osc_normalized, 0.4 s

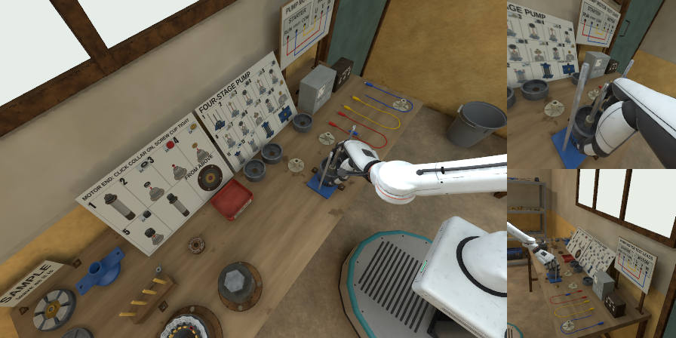R 587 35 85, 35 6 -93, 50 -85 14, 56, tips 20 14 177, 21 119 178, 9 64 89, -15 61 80, -31 59 73. Base. Camera 468 521 802, 40 -36 -84, -75 -66 -8

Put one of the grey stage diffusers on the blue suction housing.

[0.007, -0.002, 0.022, 0.000, 0.000, 0.000, 0.36, -0.012, -0.220, 0.024, -0.022, 0.209, 0.024, 0.000, 0.000, 0.000, 0.000, 0.000, 0.000, 0.000, 0.000, 0.000, 0.000, 0.000, 0.000]
